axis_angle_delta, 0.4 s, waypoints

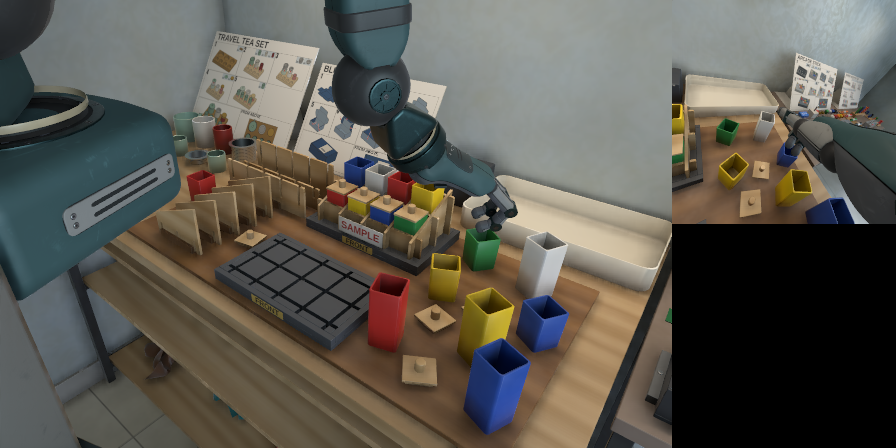R 363 -320 184, 26 9 -96, 34 -94 0, 0, tips 64 96 80, 23 81 105, 5 84 111. Base. Camera -184 -377 498, 80 32 -51, 37 -93 0

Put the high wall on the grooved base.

position: 2.3 2.8 0.0; rotation: 0.46 0.32 0.83 5.1; gripper: 0.0; thumb: -0.1 0.0 0.0; index: 0.0 -1.2 -0.7; middle: 0.0 -1.3 -0.8
